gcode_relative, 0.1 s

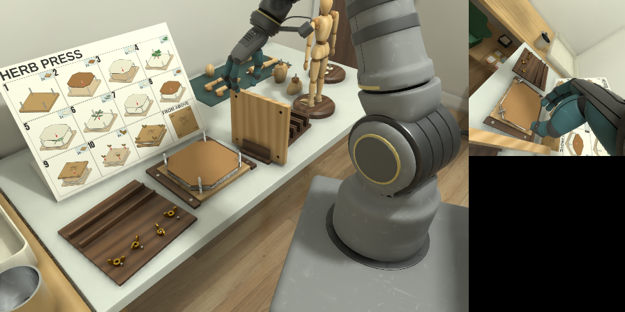R 363 -253 212, 6 -7 -100, 62 78 -2, 29, tips 13 18 105, 17 59 105, 4 60 105. Base. Camera 112 434 586, 30 -73 -61, -93 -36 -2

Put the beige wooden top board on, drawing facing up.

G91 G1 X-6.7 Y-5.3 Z-0.3 A0.0 B-0.6 C3.8 S24.2
M100 (thumb) 0.0 1.0 0.0
M100 (middle) -0.5 -2.4 0.0
